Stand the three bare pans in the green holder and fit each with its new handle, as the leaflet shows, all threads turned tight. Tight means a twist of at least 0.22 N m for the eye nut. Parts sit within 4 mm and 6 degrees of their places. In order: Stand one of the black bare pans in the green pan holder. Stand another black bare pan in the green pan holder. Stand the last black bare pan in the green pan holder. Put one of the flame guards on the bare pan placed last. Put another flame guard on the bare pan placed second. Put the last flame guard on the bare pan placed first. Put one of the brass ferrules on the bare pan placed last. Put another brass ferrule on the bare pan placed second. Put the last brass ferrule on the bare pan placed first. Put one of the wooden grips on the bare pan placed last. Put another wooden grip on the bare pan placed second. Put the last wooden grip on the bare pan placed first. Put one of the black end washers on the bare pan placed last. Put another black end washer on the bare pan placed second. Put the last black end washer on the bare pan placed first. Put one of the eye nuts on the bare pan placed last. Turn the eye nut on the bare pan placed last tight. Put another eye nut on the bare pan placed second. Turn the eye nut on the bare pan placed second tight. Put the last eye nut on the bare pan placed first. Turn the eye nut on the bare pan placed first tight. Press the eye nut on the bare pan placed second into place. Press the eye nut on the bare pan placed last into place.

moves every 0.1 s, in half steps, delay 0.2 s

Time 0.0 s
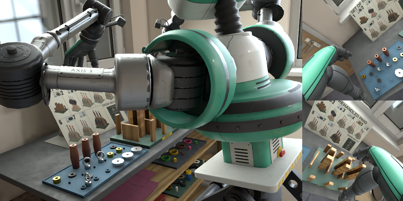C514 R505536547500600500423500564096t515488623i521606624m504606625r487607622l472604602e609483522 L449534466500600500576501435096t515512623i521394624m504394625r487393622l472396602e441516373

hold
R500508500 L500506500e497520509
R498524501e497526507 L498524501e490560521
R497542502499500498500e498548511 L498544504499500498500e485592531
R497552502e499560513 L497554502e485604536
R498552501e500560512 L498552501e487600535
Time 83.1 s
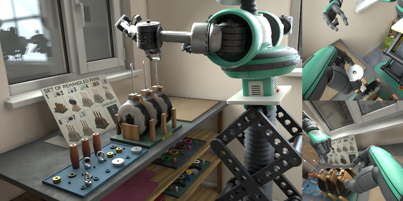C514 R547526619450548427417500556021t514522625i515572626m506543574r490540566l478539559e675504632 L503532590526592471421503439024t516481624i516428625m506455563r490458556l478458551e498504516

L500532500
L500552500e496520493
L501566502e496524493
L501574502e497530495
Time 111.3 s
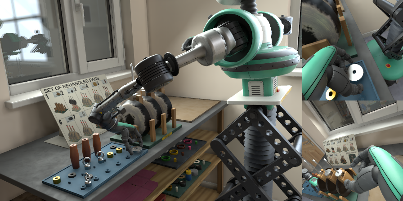C514 R547526619450548427417499556021t514522625i515572626m506543574r490540566l478539559e675504632 L478616513536591480451500413040t515491624i515415625m506457574r490460563l479461559e501532457

L500484500
L500472500
L500462500
L500458500
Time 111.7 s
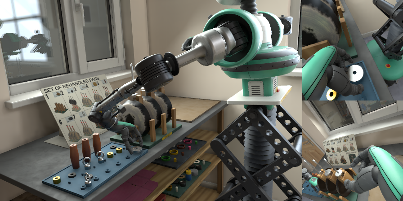C514 R547526619450548427417500556021t514522625i515572626m506543574r490540566l478539559e675504632 L478615513536591480451500413040t515491625i515415625m506457574r490460566l479461559e501531456

L502458499
L500466500
L500476500
L500488500
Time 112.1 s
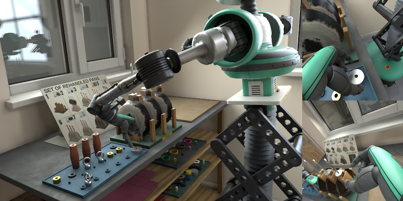C514 R547526619450548427417499556021t514522625i515572626m506543574r490540566l478539559e675504632 L478606513535591480451500413040t515491625i515415625m506457574r490460566l479461559e502528453

hold
hold
hold
hold
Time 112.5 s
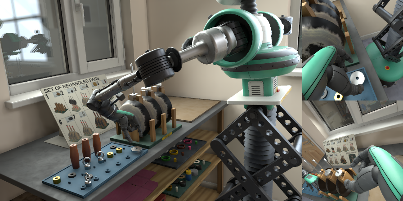C514 R547526619450548427417499556021t514522625i515572626m506543574r490540566l478539559e675504632 L478603513536591480451500413040t515491625i515415625m506457574r490460566l479461559e502527452

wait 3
L495498492
L487494484500502500500
L482498480
L482504483
L488508489499500498500
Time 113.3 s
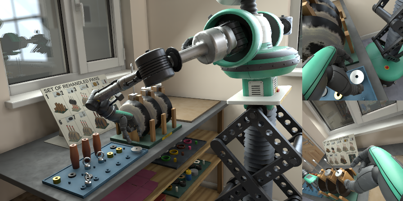C514 R547526619450548427417500556021t514522625i515572626m506543574r490540566l478539559e675504632 L477603511536591480451500413040t515491625i515415625m506457574r490460566l479461559e502527452

L494508494
L499506498
hold
hold
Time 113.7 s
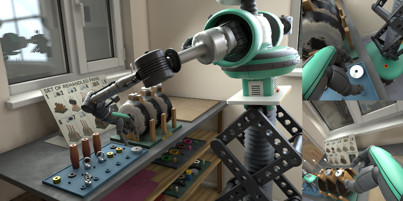C514 R547526619450548427417500556021t514522625i515572626m506543574r490540566l478539559e675504632 L474604509536591480450500413040t515491625i515415625m506457574r490460566l479461559e502528453

hold
L509516511
L518532520
L520546520
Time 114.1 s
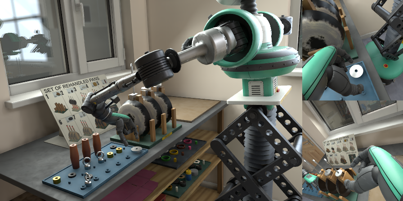C514 R547526619450548427417499556021t514522625i515572626m506543574r490540566l478539559e675504632 L474605509536591480451500413040t515491625i515415625m506457574r490460566l479461559e502528454

L515548516501500502500e495514518
L508538509
L502520503
L502508499
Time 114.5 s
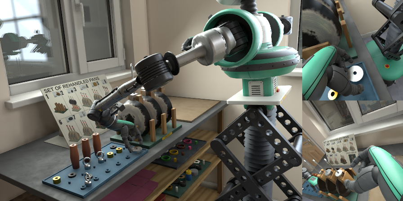C514 R547526619450548427417499556021t514522625i515572626m506543574r490540566l478539559e675504632 L478614513536591480450500413040t515491625i515415625m506457574r490460566l479461559e501531456

hold
hold
Lt500499500i500503500
Lt500493500i500508500
Lt500489500i500512500
